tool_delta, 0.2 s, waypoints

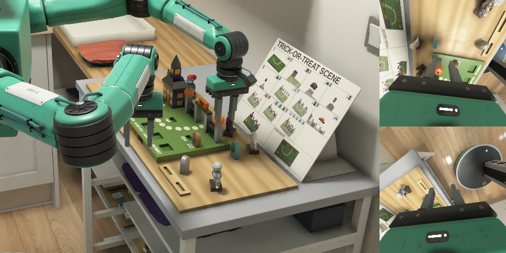R -88 728 1346, 0 100 0, -100 1 -8, 42. L 136 771 1591, -1 100 0, -91 -1 -42, 32. Base. Camera 1709, 2 45 89, 100 -5 0

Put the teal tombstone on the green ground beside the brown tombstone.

R500500500 L519475527501501500500 B500500500
